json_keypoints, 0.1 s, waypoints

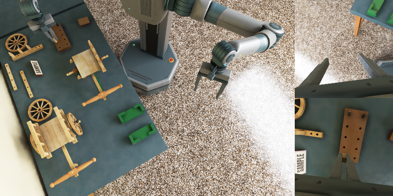R 442 -451 92, 0 0 -100, -81 58 1, 12. L 430 519 219, 28 11 -95, 1 -99 -11, 100. Base. Camera 853 395 1136, -28 -14 -95, -43 90 0
{"right": {"points": [442.4, -451.1, 212.3, 454.7, -460.0, 92.2, 428.9, -441.5, 92.4]}, "left": {"points": [397.0, 505.4, 334.0, 431.0, 459.3, 212.7, 429.2, 578.5, 226.2]}, "base": [0.0, 0.0, 0.000]}

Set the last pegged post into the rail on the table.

{"right": {"points": [489.8, -537.1, 199.1, 497.4, -543.0, 79.0, 481.3, -531.2, 79.1]}, "left": {"points": [397.1, 506.0, 333.7, 431.2, 459.8, 212.4, 429.4, 579.0, 225.9]}}
